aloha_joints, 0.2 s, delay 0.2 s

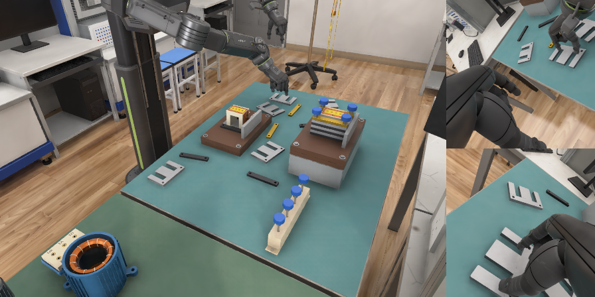R joints 73 1 -107 71 38 -58 98, 562 102 38, 0 15 -99, 100 -3 0, 30, tips 13 11 105, 13 69 108, 5 36 62, -9 34 54, -18 33 49. L joints 58 83 -69 125 65 -50 27, 452 292 182, 0 0 -100, -93 37 0, 47, tips 12 2 104, 13 -79 106, 5 -36 62, -8 -33 55, -18 -32 50. Torso joints 741. Base. Camera 998 -1029 617, -44 69 -58, 86 52 -3
[1.018, 1.442, -1.197, 2.188, 1.132, -0.876, 0.473, 0.58, 0.012, 0.002, 0.104, 0.013, -0.079, 0.106, 0.005, -0.036, 0.062, -0.008, -0.033, 0.055, -0.018, -0.032, 0.050, 1.274, 0.017, -1.864, 1.233, 0.658, -1.009, 1.715, 0.37, 0.013, 0.011, 0.105, 0.013, 0.069, 0.108, 0.005, 0.036, 0.062, -0.009, 0.034, 0.054, -0.018, 0.033, 0.049, 0.741, 0.000, 0.000, 0.000]

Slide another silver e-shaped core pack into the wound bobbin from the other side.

[1.017, 1.442, -1.197, 2.188, 1.133, -0.875, 0.472, 0.58, 0.012, 0.001, 0.104, 0.013, -0.079, 0.106, 0.005, -0.036, 0.062, -0.008, -0.034, 0.055, -0.018, -0.033, 0.050, 1.261, 0.004, -1.866, 1.216, 0.637, -1.013, 1.736, 0.47, 0.013, 0.003, 0.105, 0.012, 0.076, 0.105, 0.005, 0.037, 0.063, -0.009, 0.034, 0.055, -0.018, 0.033, 0.050, 0.741, 0.000, 0.000, 0.000]
